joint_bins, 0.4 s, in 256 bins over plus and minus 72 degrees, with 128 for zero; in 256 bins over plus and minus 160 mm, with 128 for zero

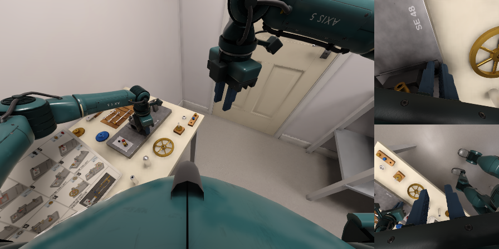R joints 101 33 -83 109 -76 99 -40, 395 -93 343, -1 0 -100, -88 -47 1, 28. L joints 73 28 -99 68 -100 73 -17, 531 196 41, -4 7 -100, -87 -50 0, 9. Torso joints 490. Base. Head 0 50. Camera 106 0 593, 64 0 -77, 0 -100 0

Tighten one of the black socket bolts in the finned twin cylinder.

128 128 128 128 128 128 128 64 130 131 123 137 124 122 56 0 128 128 128 128 128 128
